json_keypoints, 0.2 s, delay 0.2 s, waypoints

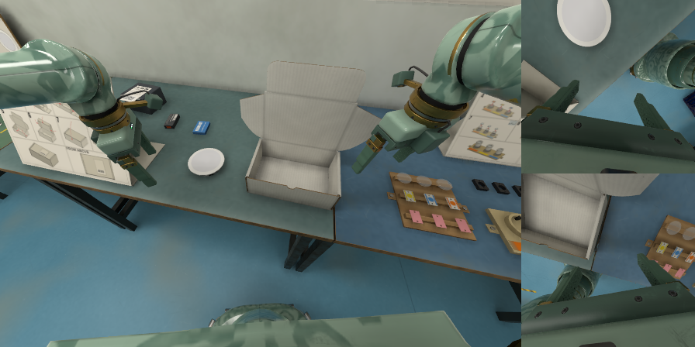R 419 -275 180, 6 3 -100, 25 -97 -2, 100. L 476 248 137, -1 -8 -100, -95 -30 3, 100. Base. Camera 182 -5 469, 60 -4 -80, -6 -100 0
{"right": {"points": [411.9, -279.1, 299.4, 403.8, -217.3, 180.6, 433.6, -333.7, 178.8]}, "left": {"points": [477.7, 257.4, 256.3, 419.4, 229.6, 138.8, 533.4, 265.6, 134.6]}, "base": [0.0, 0.0, 0.000]}

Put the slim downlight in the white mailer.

{"right": {"points": [428.5, -233.0, 287.7, 416.6, -170.2, 169.7, 457.4, -283.2, 166.6]}, "left": {"points": [496.9, 248.5, 255.5, 436.7, 224.8, 138.1, 554.0, 248.6, 134.2]}, "base": [-0.1, -0.4, 0.000]}
